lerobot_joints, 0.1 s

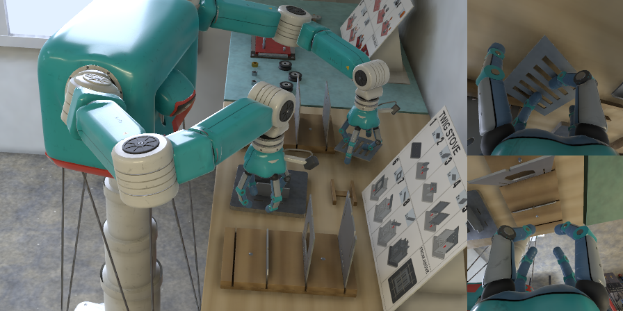R joints 80 73 -65 120 -79 91 22, 389 -264 198, 0 1 -100, -73 -68 0, 44, tips 0 -29 123, 29 0 123, 0 29 123, -28 0 123. L joints 67 43 -64 72 -102 86 25, 553 250 39, 0 0 -100, 96 -27 0, 20, tips 0 17 111, 78 0 121, 0 -17 111, -76 0 122. Torso joints 479. Base. Camera 561 -1357 1021, -18 82 -55, 97 24 5
{"right_j1.pos": 80.0, "right_j2.pos": 72.6, "right_j3.pos": -64.8, "right_j4.pos": 120.1, "right_j5.pos": -79.3, "right_j6.pos": 91.0, "right_j7.pos": 22.2, "right_grip.pos": 35, "right_thumb_x.pos": 0.0, "right_thumb_y.pos": -28.8, "right_thumb_z.pos": 123.3, "right_index_x.pos": 28.6, "right_index_y.pos": 0.0, "right_index_z.pos": 123.1, "right_middle_x.pos": 0.0, "right_middle_y.pos": 28.6, "right_middle_z.pos": 123.1, "right_ring_x.pos": -28.4, "right_ring_y.pos": 0.0, "right_ring_z.pos": 123.1, "left_j1.pos": 67.5, "left_j2.pos": 42.9, "left_j3.pos": -64.4, "left_j4.pos": 72.4, "left_j5.pos": -101.9, "left_j6.pos": 85.7, "left_j7.pos": 25.4, "left_grip.pos": 16, "left_thumb_x.pos": 0.0, "left_thumb_y.pos": 16.6, "left_thumb_z.pos": 110.9, "left_index_x.pos": 77.8, "left_index_y.pos": 0.0, "left_index_z.pos": 120.7, "left_middle_x.pos": 0.0, "left_middle_y.pos": -16.6, "left_middle_z.pos": 111.0, "left_ring_x.pos": -75.9, "left_ring_y.pos": 0.0, "left_ring_z.pos": 121.9, "t1.pos": 478.8, "forward.pos": 0.0, "left.pos": 0.0, "turn_left.pos": 0.0}

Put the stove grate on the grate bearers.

{"right_j1.pos": 80.0, "right_j2.pos": 72.6, "right_j3.pos": -64.8, "right_j4.pos": 120.2, "right_j5.pos": -79.3, "right_j6.pos": 91.0, "right_j7.pos": 22.2, "right_grip.pos": 35, "right_thumb_x.pos": 0.0, "right_thumb_y.pos": -29.0, "right_thumb_z.pos": 122.5, "right_index_x.pos": 28.8, "right_index_y.pos": 0.0, "right_index_z.pos": 123.1, "right_middle_x.pos": 0.0, "right_middle_y.pos": 28.7, "right_middle_z.pos": 123.1, "right_ring_x.pos": -28.8, "right_ring_y.pos": 0.0, "right_ring_z.pos": 123.1, "left_j1.pos": 68.0, "left_j2.pos": 42.2, "left_j3.pos": -65.0, "left_j4.pos": 77.0, "left_j5.pos": -102.0, "left_j6.pos": 86.5, "left_j7.pos": 24.2, "left_grip.pos": 4, "left_thumb_x.pos": 0.0, "left_thumb_y.pos": 9.6, "left_thumb_z.pos": 105.9, "left_index_x.pos": 75.2, "left_index_y.pos": 0.0, "left_index_z.pos": 122.2, "left_middle_x.pos": 0.0, "left_middle_y.pos": -4.8, "left_middle_z.pos": 103.2, "left_ring_x.pos": -75.7, "left_ring_y.pos": 0.0, "left_ring_z.pos": 122.1, "t1.pos": 478.8, "forward.pos": 0.0, "left.pos": 0.0, "turn_left.pos": 0.0}
